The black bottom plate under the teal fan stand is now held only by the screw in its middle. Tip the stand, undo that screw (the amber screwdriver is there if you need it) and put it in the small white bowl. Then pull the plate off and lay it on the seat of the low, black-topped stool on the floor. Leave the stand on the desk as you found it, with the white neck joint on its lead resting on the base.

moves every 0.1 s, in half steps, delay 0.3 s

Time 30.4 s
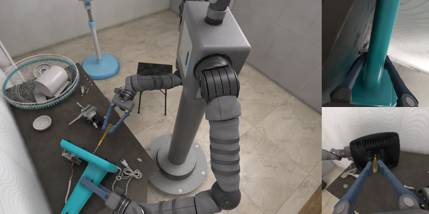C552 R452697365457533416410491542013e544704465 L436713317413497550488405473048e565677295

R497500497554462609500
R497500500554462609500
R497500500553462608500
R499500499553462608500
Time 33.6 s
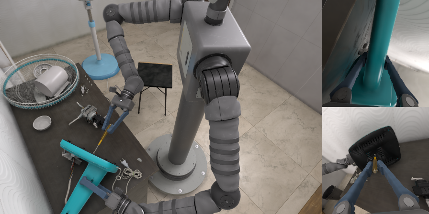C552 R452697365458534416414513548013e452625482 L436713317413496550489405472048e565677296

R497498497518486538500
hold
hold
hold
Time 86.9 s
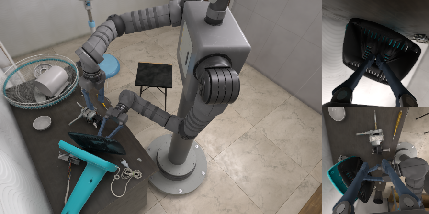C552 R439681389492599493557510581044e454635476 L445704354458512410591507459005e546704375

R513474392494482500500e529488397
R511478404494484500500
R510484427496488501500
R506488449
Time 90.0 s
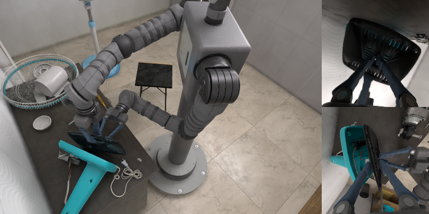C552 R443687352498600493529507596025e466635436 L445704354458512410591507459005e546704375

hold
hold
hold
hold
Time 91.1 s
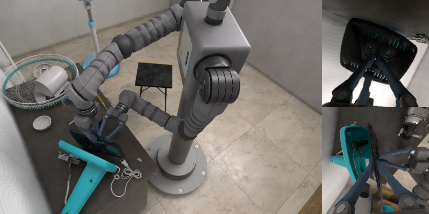C552 R443687352498600493529507596002e466636436 L445704354458512410591507459005e545704374

L507496517
L511494525
L516490534e505498517
L518488535
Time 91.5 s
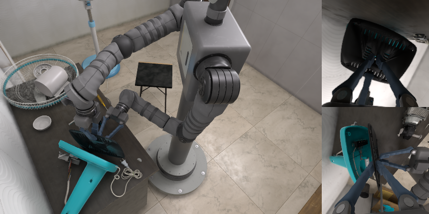C552 R443687353498600493529507596002e466636436 L445703355458512410591507459005e544704372

L514490531
L510494520
hold
hold
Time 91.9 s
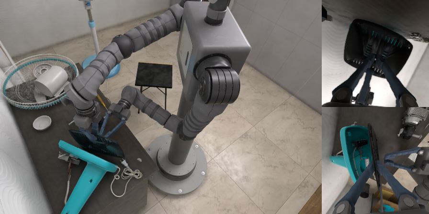C552 R443687352498600493529507596002e466635436 L448702361458512410591507459005e545704375

hold
R500498500
R499486501
R497468505
R494442511
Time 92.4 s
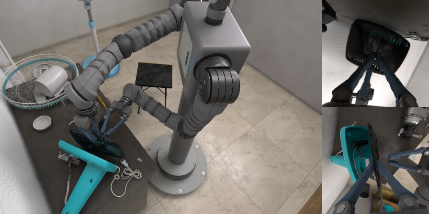C552 R443687352498600493529507596002e466635436 L449701363458512410591507459005e545703377

R489418515
R486396520500500503500
R479384527500500506500
R462388544498500515500
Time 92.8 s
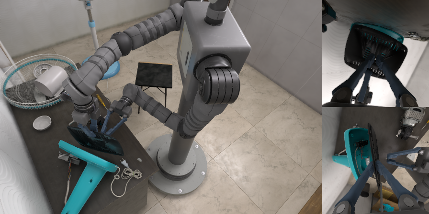C552 R442680354498600493529508595002e465633437 L449701363458512410591507459005e545703377

R448400562494500524500
R441416582494500529500e464470589
R445428597497502530500e466480600
R455446609500502527500
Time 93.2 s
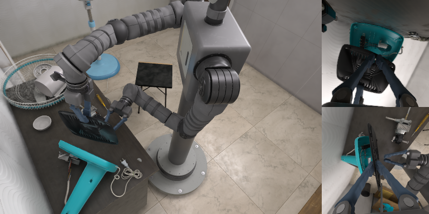C552 R437660359492599492528511595002e461621441 L449701363458512410591507459005e545703377

R465464620503504524500
R480484628504506520500
R491502631508506515500
R502518632509506510500e496498616
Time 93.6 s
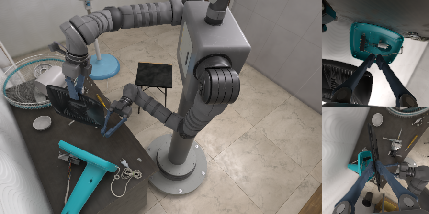C552 R428648377474596489526518595002e454617459 L449701363458512410591507459005e545703376

R511530630512506508500e502504611
R519540627514506504500e508506605
R525548625514506501500e512506601
R528554622514506498500e518510599
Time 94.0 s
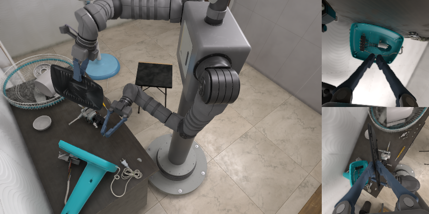C552 R426648400463593493528518594002e452615481 L449701363458512410591507459005e545703376

R533558618516504497500e521512593
R536562615517504495500e525516588
R539564613517504495500
R540568611516502494500
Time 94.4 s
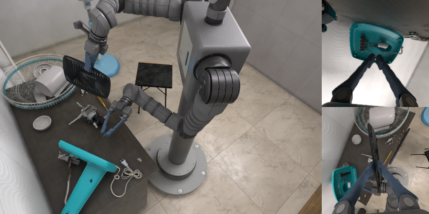C552 R430656422462592501530511595002e454617500 L449701363458512410591507459005e545703376

R543568609517502493500 L499500501
R545570607517502493500 L490498506504502496500
R545572605519502494500e543534569 L478494511510506494500e479498495
R546572603517500493500 L460490522520512490500e464498492
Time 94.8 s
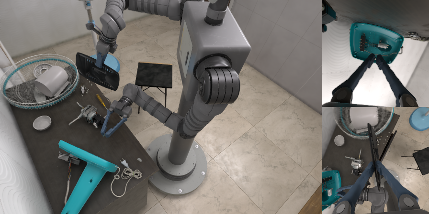C552 R437668442464593511532502595002e459621516 L449701363458512410591507459005e545703376

R549574601519498491500 L446490527528516486500e453494496
R549574601519498491500 L432490531534520484500e442492498
R551576599520498493500 L426492534535522482500e431488492
R549576598520498493500 L422496532535522482500e426484489
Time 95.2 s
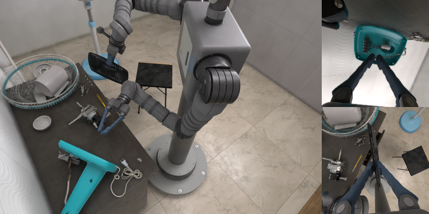C552 R445681461468592521532490594002e467627529 L444700366455521413589507455005e542703376

R551576597519498491500 L419500532535522482500e423482488
R552576595519496491500 L415506530537522481500e423478491
R552576595520496493500 L409512530537524481500e419472487
R554578594522494491500 L405518528535524479500e416468481
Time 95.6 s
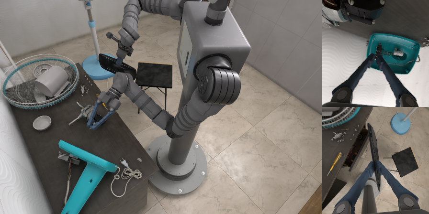C552 R454694479471591531530478593002e477634541 L431699371448543426584508446005e530701375

R554578594522494491500 L402524525537522481500e419466481
R555578593522494491500 L398528527537522481500e421462487
R555578593522494491500 L398530527537522481500e423458488
R557578591523492493500 L395532529537524481500e420452485
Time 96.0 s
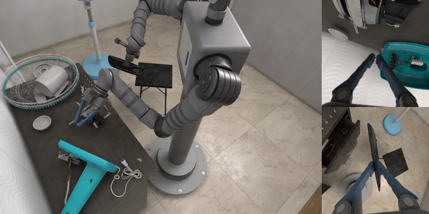C552 R462707494474588540526467591002e490641550 L417701376446561442578510438005e516696373

R557580591523492493500 L395530529536524484500e419446481
R557580588523492493500 L396528531536522484500e418438480
R557578588523490493500 L399526531536522484500
R557578588523488493500 L404522534536522484500
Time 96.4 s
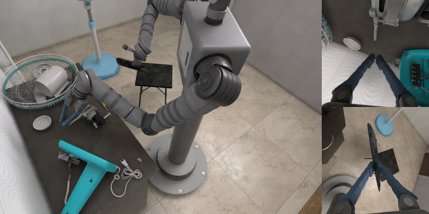C552 R473723513477582552520451585002e502645557 L396707381449580468570516430005e501689371

R559578587525488492500 L413516532536520487500
R559578587526488493500 L430510527529516490500
R559578584526486493500 L449508518520512493500
R560578586527486495500e513532488 L474506510512506495500
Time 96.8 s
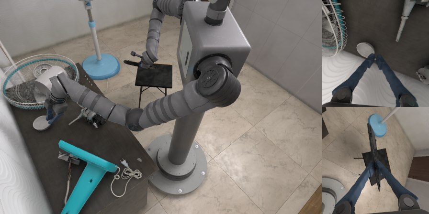C552 R482735527477576561513440579002e510647560 L380711386455589489563523426005e486676368

R559578584527484495500 L489504502
R559578584529482496500
R562578582529482496500
R563578583531480496500
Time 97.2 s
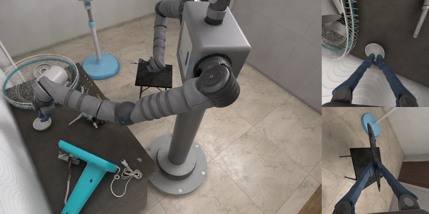C552 R493750542474566571504428569002e514652559 L370712390460591506559531425005e476664368

R562576582533478498500
R558570574531478499500
R551560564530480500500
R540546548523484501500
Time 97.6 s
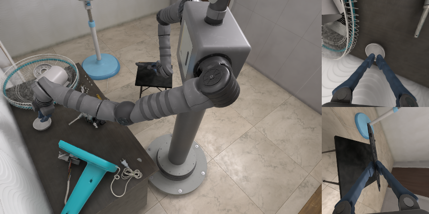C552 R503764558467552579496416554002e517662554 L369712390460592507559531426005e476664368

R529532533516488500500
R516516518
R507506507504498499500
hold
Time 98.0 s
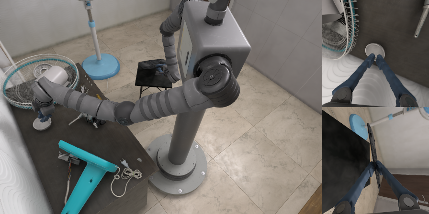C552 R513776571455536582490407535002e523676545 L369712390460592507559531426005e476664368

hold
hold
L494514502
L488528505
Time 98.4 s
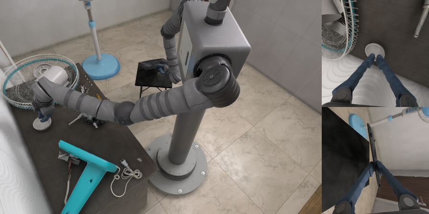C552 R515778572454534582489406532002e525678543 L369713390460592507559531426005e476664368

L481544506
L478552506
L480552504
L484544503500500503510
L490526501500500503509
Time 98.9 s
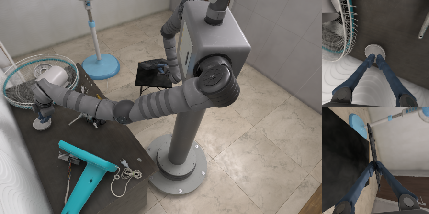C552 R515778572454534582489406532002e525678543 L368717391461592506559531426005e475661368

L494514500
hold
hold
hold
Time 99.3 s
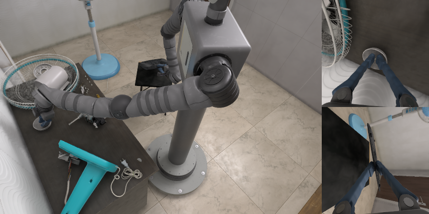C552 R515778572454534582489406532002e525678543 L365725391460591506559531425005e472656370

hold
hold
hold
hold
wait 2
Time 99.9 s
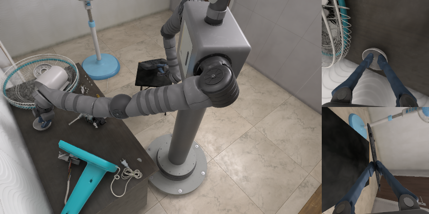C552 R515778572454534582489406532002e525678543 L364725391460591506559531425015e472656370

L499496501500500500505
L498494504500500500509
L497488505
L498484504
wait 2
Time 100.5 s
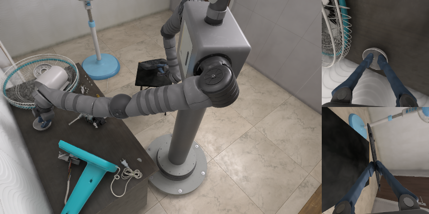C552 R515778572454534582489406532002e525678543 L364725392460591506559531425015e472656370

hold
hold
hold
R500514500 L501486499
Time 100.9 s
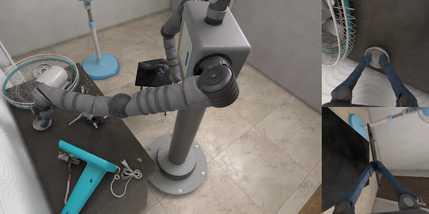C552 R515778572454534582489406532002e525678543 L364723392460591506559531425024e471655370

R501528499e497524473 L504468499
R502550496e500540455 L509440498
R502562493e505548442 L512420492499502501500
R502562493 L519406473490510506500
R503550495 L530402449481520514500e532554461
R500538497 L540404427473526521500
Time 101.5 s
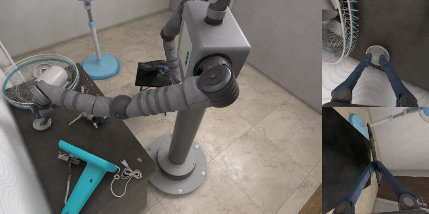C552 R515782572453533582489406532002e525682539 L365718392460591506559531425024e472657369

R501530499497500500510 L548410415470528524503
R501520499 L552418411470528527500
R501510499500500500524 L556424410469528528509
L559428407469528528500
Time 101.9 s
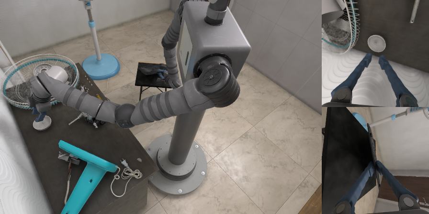C552 R515792571453533582489406532002e527690529 L369700385453588502549528418024e478666364

R500500500500500500521 L562430407469528528509e561542403
L564434406469528528500e566534391
R500498500500500500516 L566438406469528528506e575526383
L569444406469528528500e587518375
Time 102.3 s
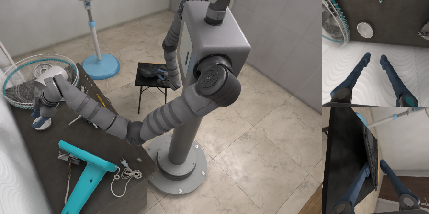C552 R515795571453533582489406532030e528692526 L379686369438578496530519406033e488678351

R500500500500502500513 L574448405468528531506
L575454404467530532500
R500500500500500500508 L578460404465530533506
L581468407464532535500
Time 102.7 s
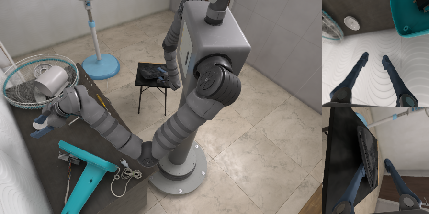C552 R515794571453533582489406532060e528691526 L391674352424565494511503401046e501683331

L583474407462534536506
L585484412462534536500
L581492417462534536506e688424408
L581506425462536536500e677416434
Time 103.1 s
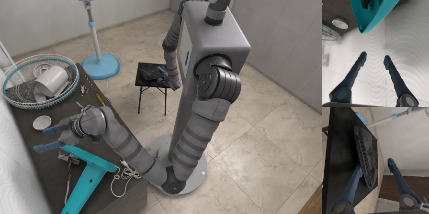C552 R515795571453533582489406532080e528692526 L405667335412547497494483402058e525682306

R500500500499500499500 L578516431461536537504e657406448
R499502501493500498500 L576530435462536539500
R497506503488500495500 L574542442464534538500
R497510505479500492500 L571558450464534538500
